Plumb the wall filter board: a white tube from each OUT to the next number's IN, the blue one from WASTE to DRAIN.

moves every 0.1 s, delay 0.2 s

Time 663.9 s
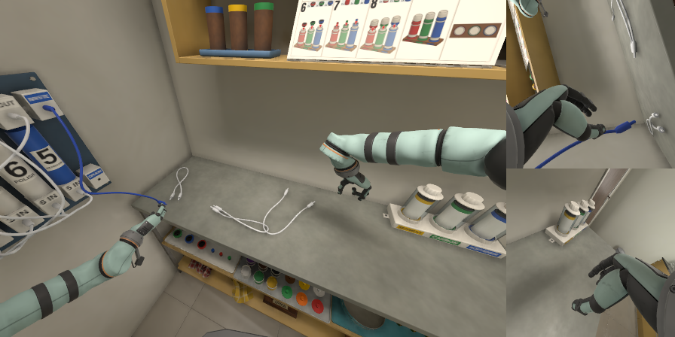C537 R583603348500599513591505459032t513509605i513570605m506537562e595531292 L408630354469528591420544459026t513480604i518442605m503441605e377590246 E508536

L497502511
L499500505
L499499502
L500499500
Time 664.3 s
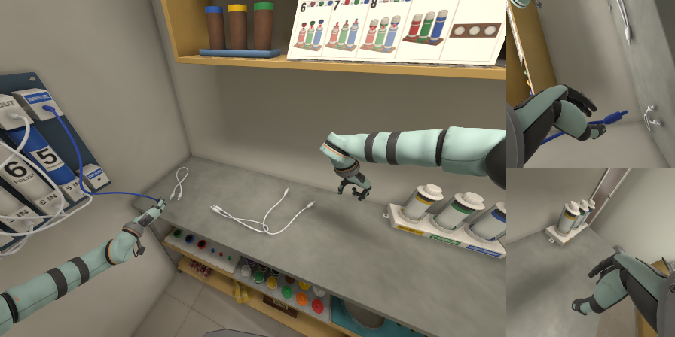C537 R583603348500599513591505459032t513509605i513570605m506537562e595531292 L404632362469528591420544459026t513480604i518442605m503441605e379591253 E508536

hold
L501498499
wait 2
L499499503
L498500507
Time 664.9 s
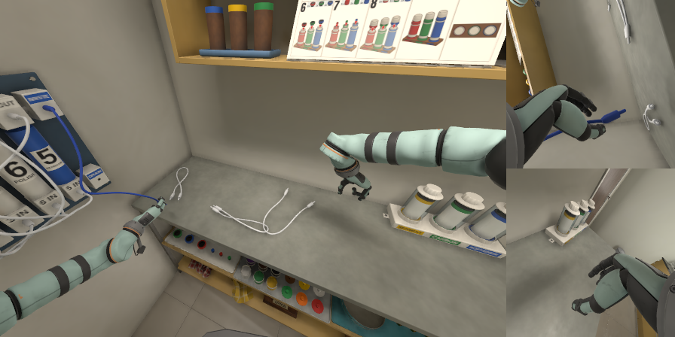C537 R583603348500599513591505459032t513509605i513570605m506537562e595531292 L403633363469529591420544459026t513480604i518442605m503441605e379592254 E508536

L498501508500501501500
L497501507
L499500504
hold
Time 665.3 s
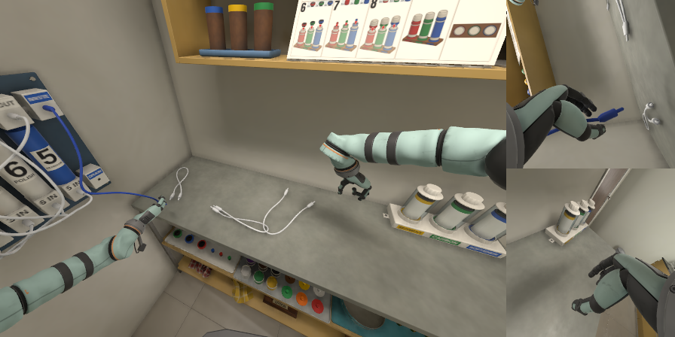C537 R583603348500599513591505459032t513509605i513570605m506537562e595531292 L402633366469528591420544459026t513480604i518442605m503441605e380592256 E508536

hold
Lt500498500i500502500m500503500
Lt500496500i500505500m500505500
Lm500505500
